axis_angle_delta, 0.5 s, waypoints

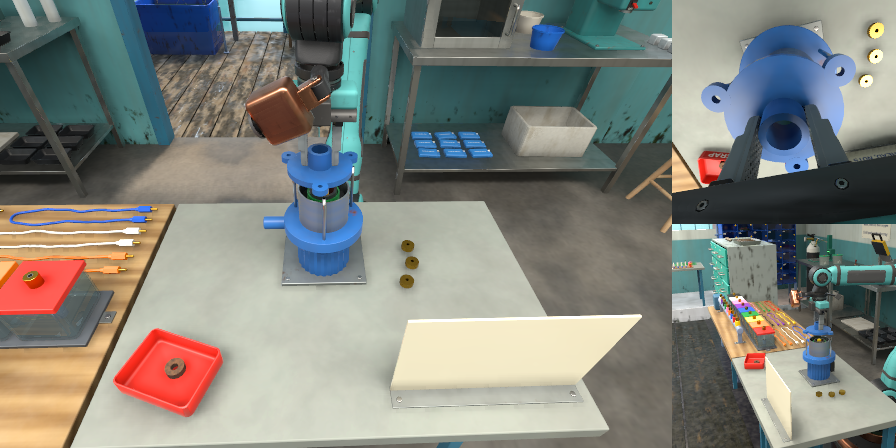R 390 -58 255, 1 0 -100, 0 100 0, 40. Camera 927 -59 582, -75 4 -66, 4 100 2

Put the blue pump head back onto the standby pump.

position: -0.2 0.6 -0.8; rotation: 0.53 -0.12 -0.84 0.4; gripper: 3.0
